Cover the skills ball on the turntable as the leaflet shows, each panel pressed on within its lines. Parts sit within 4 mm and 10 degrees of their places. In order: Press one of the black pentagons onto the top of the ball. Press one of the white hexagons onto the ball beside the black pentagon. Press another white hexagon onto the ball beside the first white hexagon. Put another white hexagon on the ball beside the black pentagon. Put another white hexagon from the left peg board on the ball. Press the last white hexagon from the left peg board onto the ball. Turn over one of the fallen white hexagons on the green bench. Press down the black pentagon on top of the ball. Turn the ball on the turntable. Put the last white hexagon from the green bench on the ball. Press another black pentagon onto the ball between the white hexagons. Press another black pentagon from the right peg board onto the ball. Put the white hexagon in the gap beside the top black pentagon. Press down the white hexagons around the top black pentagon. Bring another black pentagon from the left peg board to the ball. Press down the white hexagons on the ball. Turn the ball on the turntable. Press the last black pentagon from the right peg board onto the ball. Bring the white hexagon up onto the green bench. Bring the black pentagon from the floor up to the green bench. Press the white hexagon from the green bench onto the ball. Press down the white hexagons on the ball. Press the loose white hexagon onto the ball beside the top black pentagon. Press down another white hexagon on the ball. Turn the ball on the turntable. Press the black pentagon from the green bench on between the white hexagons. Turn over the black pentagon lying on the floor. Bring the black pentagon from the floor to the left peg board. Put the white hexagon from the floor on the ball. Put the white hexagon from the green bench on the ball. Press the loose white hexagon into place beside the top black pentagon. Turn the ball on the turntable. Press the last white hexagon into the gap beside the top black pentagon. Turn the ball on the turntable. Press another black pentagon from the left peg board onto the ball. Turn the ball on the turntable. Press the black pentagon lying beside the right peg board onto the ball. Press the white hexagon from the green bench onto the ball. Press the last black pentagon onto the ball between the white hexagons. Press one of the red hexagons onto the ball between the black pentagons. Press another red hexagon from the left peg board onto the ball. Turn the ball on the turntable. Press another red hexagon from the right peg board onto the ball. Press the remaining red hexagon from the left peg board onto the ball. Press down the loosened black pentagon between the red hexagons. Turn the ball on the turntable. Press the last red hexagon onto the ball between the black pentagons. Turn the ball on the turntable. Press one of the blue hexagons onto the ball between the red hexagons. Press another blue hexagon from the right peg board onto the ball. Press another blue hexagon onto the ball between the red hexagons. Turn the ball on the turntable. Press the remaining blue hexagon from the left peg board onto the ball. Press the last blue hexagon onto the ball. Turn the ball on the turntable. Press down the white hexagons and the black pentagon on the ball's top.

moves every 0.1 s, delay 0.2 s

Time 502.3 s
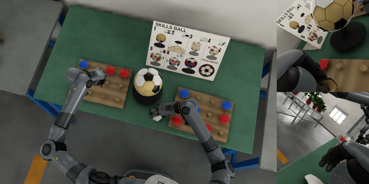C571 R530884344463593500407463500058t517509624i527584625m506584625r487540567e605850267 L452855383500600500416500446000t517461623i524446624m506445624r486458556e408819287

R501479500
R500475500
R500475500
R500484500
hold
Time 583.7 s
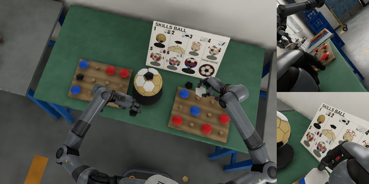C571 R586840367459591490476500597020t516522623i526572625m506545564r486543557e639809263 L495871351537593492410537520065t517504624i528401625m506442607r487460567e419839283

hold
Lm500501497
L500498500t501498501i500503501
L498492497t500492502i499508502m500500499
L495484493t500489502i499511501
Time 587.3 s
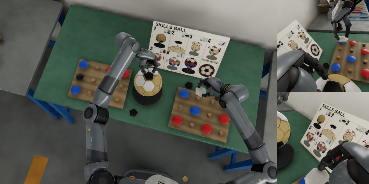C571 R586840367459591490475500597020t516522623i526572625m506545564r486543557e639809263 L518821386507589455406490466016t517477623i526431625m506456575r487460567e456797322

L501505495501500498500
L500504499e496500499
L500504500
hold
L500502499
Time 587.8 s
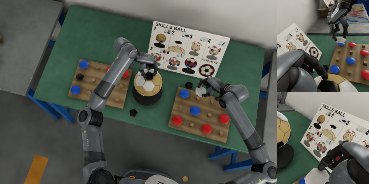C571 R586840367459591490476500597020t516522623i526572625m506545564r486543557e639809263 L518824383511590457406495467016t517477623i526431625m506456575r487460567e450802321

L501502499
L500501500
L500500500
hold
hold
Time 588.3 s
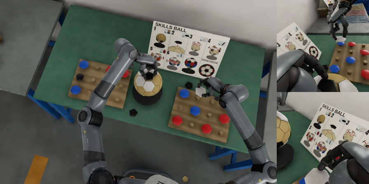C571 R586840367459591490476500597020t516522623i526572625m506545564r486543557e639809263 L518825383511590457406495467016t517477623i526431625m506456575r487460567e450803321

L500501500
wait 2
L500501500
L500502500i500499501
Lt499500501
hold
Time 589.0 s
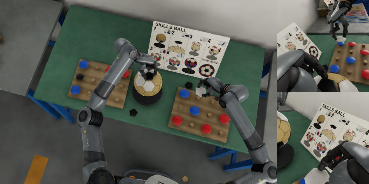C571 R586840367459591490476500597020t516522623i526572625m506545564r486543557e639809263 L518825383511590457406495467016t517477623i526431625m506456575r487460567e450803321

Li500499500
hold
Lt500496500i500504500
Lt500492498i499507498m500500499r500500499
Lt501485496i499514496m500500497r500500497
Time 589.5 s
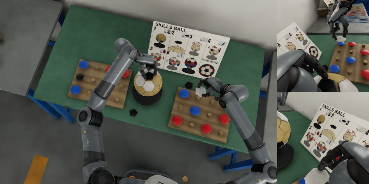C571 R586840367459591490476500597020t516522623i526572625m506545564r486543557e639809263 L518825383511590457406495467016t517476624i526431625m506456575r487460567e450803321

Lt501480494i498519494
L500502500t501482495m500500497r500500497
Lm500500497r500500497
Li499516494m500500497r500500497
Lt502485496i499513496m500500497r500500497
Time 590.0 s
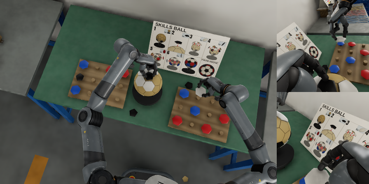C571 R586840367459591490476500597020t516522623i526572625m506545564r486543557e639809263 L518825383511590457406495467011t516473623i525435625m506456572r487460564e450803321

Lt501488497i499511497m500500497r500500497
Lt501490498i499508498m500500497
L500500501t501492498i499507498m500500497r500499497
L500499501t501493498i500506498m500500497
L500497500t501494499i500505499m500499498r500499499
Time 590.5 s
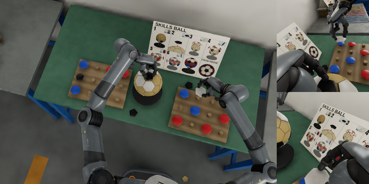C571 R586840367459591490476500597020t516522623i526572625m506545564r486543557e639809263 L518825383511590457406495467011t516473623i525435625m506456567r487460559e450803321

L500494500t501496499i500503499m500499500r500499501
L500493500m500500502r500499502
L500494499m500501503r500500502
Lr500500502
Li500504499
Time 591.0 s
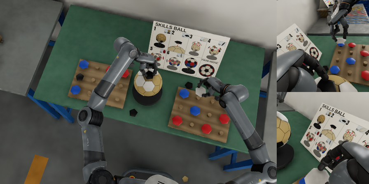C571 R586840367459591490476500597020t516522623i526572625m506545564r486543557e639809263 L518823383511590457406495467011t516473623i525434625m506456566r487458559e450802321

Lt501495499i500505499
hold
Lr500500499
L500501499498502501500m500500499
L499503498495504503500
L500504498495505503500
L500504498496504503500t501496500i500504499m500500501
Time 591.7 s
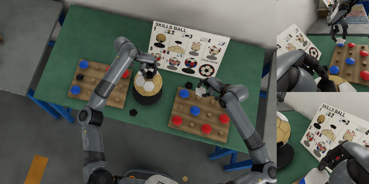C571 R585840367459591490476500597020t516522623i526572625m506545564r486543557e639809263 L518823383510589456405494468011t516473623i525434625m506456567r487458560e451801321

L500504499r500500501
L499503500
L499503499t501497499
L500503499
L500502500m500500501
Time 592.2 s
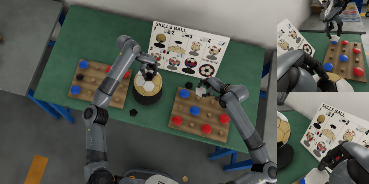C571 R586840367459591490476500597020t516522623i526572625m506545564r486543557e639809263 L518825382504587450404489474011t517473624i525434625m506456568r487458560e456799322

Li500503499
L500501500
hold
Lt501495499i500505499
Lt501492498i500507498m500500498r500500499
Li500508498
L500501500502500500500t501494499i500505499m500499500r500501500
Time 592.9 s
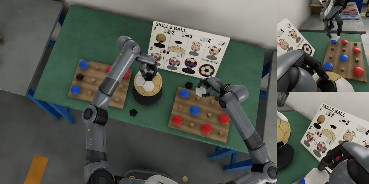C571 R586840367459591490476500597020t516522623i526572625m506545564r486543557e639809263 L518826382504587450404489474011t517473623i525434625m506456569r487458560e456800322

L500501499505500501500t500499500i500501500m500500505r500501504
L500500498510501501500t500502500i500498500m500500507r500501506
L500500497515501501500i500497500r500500506
L500500496517500501500t500502500m500500503r500500504
L500499495518500501500i500497500
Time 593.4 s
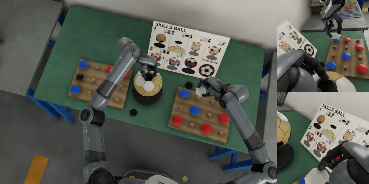C571 R586840367459591490475500597020t516522623i526572625m506545564r486543557e639809263 L518825381502592460404491473012t517474623i525434624m506456573r487460564e452801321

L501500496517501501500t499502501i500497501m500500501
L501500496515501501500
L500500497509501501500t500502500
Li500501500
Lt500502500
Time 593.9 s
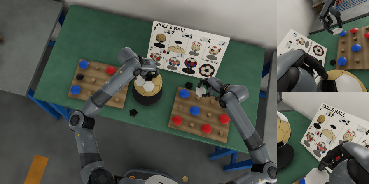C571 R586840367459591490475500597020t516522623i526572625m506545564r486543557e639809263 L518825380500599490404497472015t516475624i526430625m506456575r487459567e440806317

hold
L500501500t500504500i500499499
L501501499503500500500e495499498
L502501498506501500500t500505500i500498500
L502501498507502501500t500506500i500497500
L502502499507502503500t500508500i500496500
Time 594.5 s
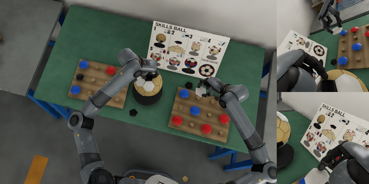C571 R586840367459591490476500597020t516522623i526572625m506545564r486543557e639809263 L518825380500600492404498472017t517477623i526431624m506456575r487459567e439806316

L503502499506501503500t500508501
L504502499504501503500t500507501i500497501
L503502500503501504500t500506500i500497500
L503502500502501504500t500505500i500496500
L503502500501501504500t500505500
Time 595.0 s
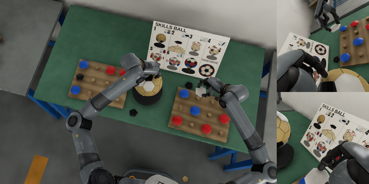C571 R586840367459591490476500597020t516522623i526572625m506545564r486543557e639809263 L520826380495600504403496475027t516485624i526426625m506456575r487459567e437806316

L503502501500501504500t500504500i500496500
L503502501500501504500t501504500i500497500
L503502501500501504500t501504500i501496500
L503502501499501504500i500496500
L503502501499500504500t500504500i500496500
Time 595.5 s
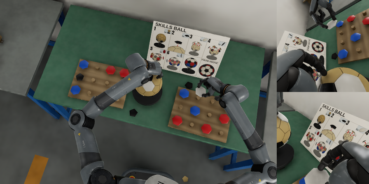C571 R586840367459591490475500597020t516522623i526572625m506545564r486543557e639809263 L521827380487599505403489476036t517491624i526421625m506456575r487459567e440805318

L503502500500500504500i500497500
L503502500500500503500i500498500
L502502500500500502500
Lt500499500
Lt500497500
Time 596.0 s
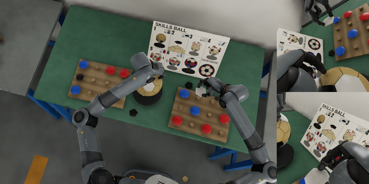C571 R586840367459591490476500597020t516522623i526572625m506545564r486543557e639809263 L523828380480598505404481477044t517496624i527416625m506456575r487459567e444803319

Lt500496500
L500500501t500496500
L502501502498500502500t500495500
L504501502497500504500t500495500
L505502503497501504500t500495500
L505502503497501505500t500495500
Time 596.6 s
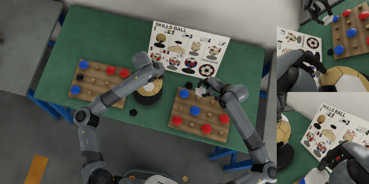C571 R585840367459591490475500597020t516522623i526572625m506545564r486543557e639809263 L523828381476597503405478478043t517495623i527415625m506456575r487459567e446802320

L505502503498500505500t500494500
L504503502498500504500
L503501501498500502500t500494500
Lt500493500
hold
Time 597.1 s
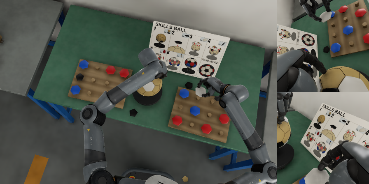C571 R585840367459591490475500597020t516522623i526572625m506545564r486543557e639809263 L525828382468595498407468479042t517495623i527415625m506456575r487459567e453799322

Lt500493501
Lt500493501
L501502501t500493501
L501504501t500493500
L501505501t501492500
hold
L500506501
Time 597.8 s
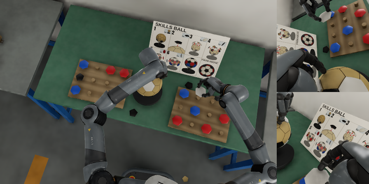C571 R585840366459591490475500597020t516522623i526572625m506545564r486543557e639809263 L525828382468595498408468480041t516494624i527415625m506456575r487459567e454798322

Lt501491500
hold
L501506501t501490500
hold
Lt502489500
hold
Lt502488500
hold
L501506501
Lt502488500
L500504501
L500501501t502487500
L500498501t502487500
L501495501
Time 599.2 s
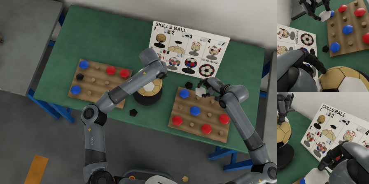C571 R585840366459591490475500597020t516522623i526572625m506545564r486543557e639809263 L525829382467594498408467479041t516493623i527415625m506456575r487459567e455798322

L501492500
L500491499t501495500
L499493500t499505500
Lt499510500
Lt499510500
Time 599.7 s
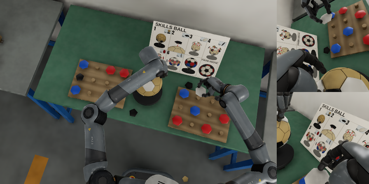C571 R586840367459591490476500597020t516522623i526572625m506545564r486543557e639809263 L525825382468595498407468480029t518481623i527415625m506456575r487459567e455797322

hold
Lt500496500i500503500
L499496499501500498500t499489500i499509500
L497493498502499496500t500487500i499512500
L493493496504498492500t500490500i499512500
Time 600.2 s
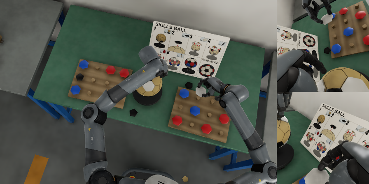C571 R586840367459591490476500597020t516522623i526572625m506545564r486543557e639809263 L525825382468595498407468480038t517491623i527416625m506456575r487459567e455797322

L490493495506498488500t500502500i500501500
L483493493508498484500t500496499i499506499m500500499r500500498
L478494490509497481500t500499500i500504500m500500501r500501500
L471497487510496479500t500497500m500500501e444525467
L467500486511496477500t500501500i500499500m500500501r500500501
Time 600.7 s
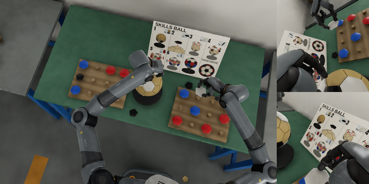C571 R586840367459591490475500597020t516522623i526572625m506545564r486543557e639809263 L521821380486599506404488475022t517480623i526427625m506456575r487459567e441802318

L467503486511497476500t500492499i499507499m500500498r500499499
L470507488511497476500t500499500i500501500m500500499r500499500
L477510491510497478500t500497500i500503500
L484512495509497481500t500502501i500497501
L491513500507497484500
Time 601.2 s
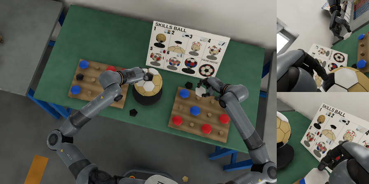C571 R585840367459591490475500597020t516522623i526572625m506545564r486543557e639809263 L505821374527592527411535470012t517474623i525435624m506456574r487459566e413817295

L496513502505498487500
L500512503504498491500i500499500
L503510503502499495500
L503505502
L501502501
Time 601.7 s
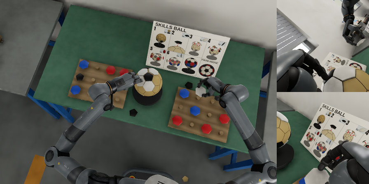C571 R586840367459591490476500597020t516522623i526572625m506545564r486543557e639809263 L501827374549577540426562472015t517476624i525432625m506456574r487459567e410830280

hold
hold
L500502503500500499500t500499500i500501500
L502504505499500499500
L502505505499500499500
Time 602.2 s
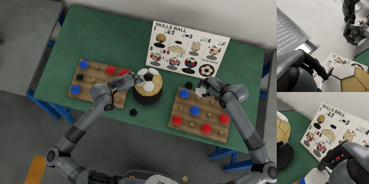C571 R586840367459591490476500597020t516522623i526572625m506545564r486543557e639809263 L502828375551576541427563472015t517476624i525432625m506456574r487459567e410831280

L502504504499500499500
L502504503
L502505503
L503506503
L503507504i500499500
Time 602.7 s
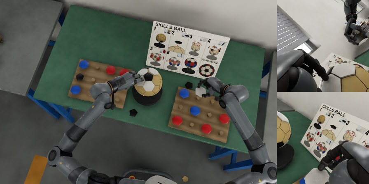C571 R585840366459591490475500597020t516522623i526572625m506545564r486543557e639809263 L503829376552575540429564472013t517475624i525434625m506456574r487459567e412832281

L504509504
L504510504i500498501
L504510504i500497501
R502502502 L505510504
Lt500499499
Li501496501
